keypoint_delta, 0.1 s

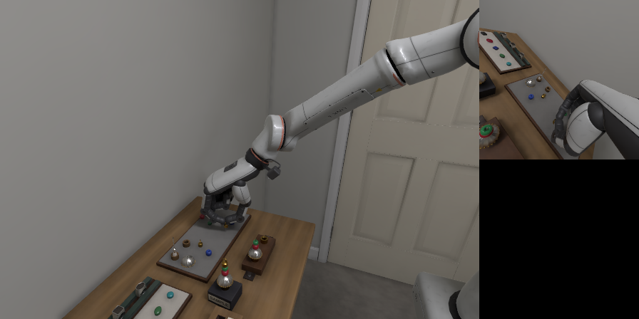R -37 458 631, -1 100 0, -100 0 8, 0, tips 24 56 154, 27 74 157, 9 63 92, -14 60 82, -31 59 75. Camera 497, 0 39 92, 100 -1 0

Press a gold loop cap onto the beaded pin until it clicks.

R517479475501500498501501502t501508496i501493496m500500498r499501497l500500499
